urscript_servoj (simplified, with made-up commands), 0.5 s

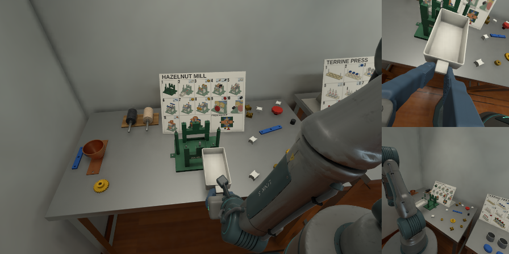R joints -84 26 139 -78 45 -22, 243 340 117, 70 -3 -72, -4 -100 1, 23. Torso joints 192. Base. Camera -81 459 713, 74 -5 -67, -8 -100 -2
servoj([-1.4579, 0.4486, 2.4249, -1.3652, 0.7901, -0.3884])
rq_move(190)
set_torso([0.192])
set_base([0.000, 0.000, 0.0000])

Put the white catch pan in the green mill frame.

servoj([-1.4734, 0.6273, 2.4280, -1.6976, 0.7557, -0.1217])
rq_move(255)
set_base([0.000, 0.000, 0.0002])
